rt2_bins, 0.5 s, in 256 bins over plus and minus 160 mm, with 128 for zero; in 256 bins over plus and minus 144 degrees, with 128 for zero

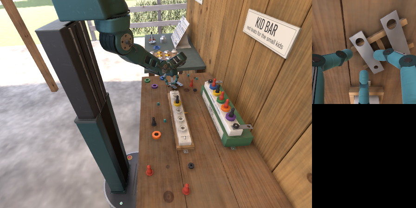R 311 453 34, 0 0 -100, 91 -42 0, 44, tips 0 -32 151, 25 14 151, -26 15 151. Base. Camera 271 -649 747, -6 77 -64, 100 4 -5

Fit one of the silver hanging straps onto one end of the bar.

0 120 122 120 128 128 128 162 128 128 128 128 128 128 128 128 128 128 128 128
